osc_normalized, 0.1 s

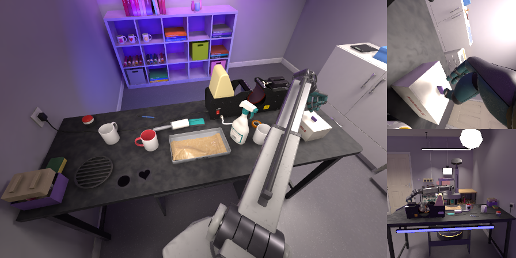R 475 -724 146, -50 -5 -87, 9 -100 0, 20, tips 15 30 122, 24 65 123, 6 65 123, -9 32 78, -18 32 70. Base. Camera 28 144 757, 63 -21 -75, -32 -95 0

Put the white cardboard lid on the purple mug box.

[-0.003, 0.000, -0.007, 0.004, -0.003, -0.005, 0.58, 0.000, 0.000, 0.000, 0.000, 0.000, 0.000, 0.000, 0.000, 0.000, 0.000, 0.000, 0.000, 0.000, 0.000, 0.000, 0.000, 0.000, 0.000]
